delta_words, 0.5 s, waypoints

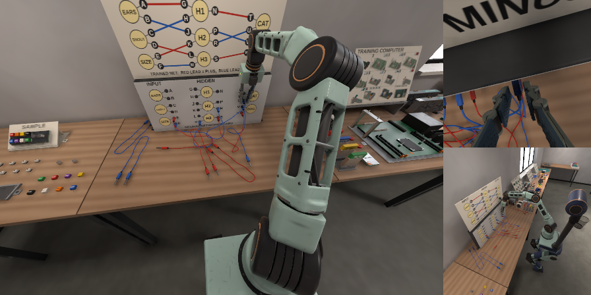R 121 400 717, -5 96 26, 99 1 15, 26. Base. Head -7 47. Camera 592, 0 74 68, 100 0 0

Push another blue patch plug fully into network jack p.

R right 9 up 24 near 71 tipaway 1 ccw 21 E500500
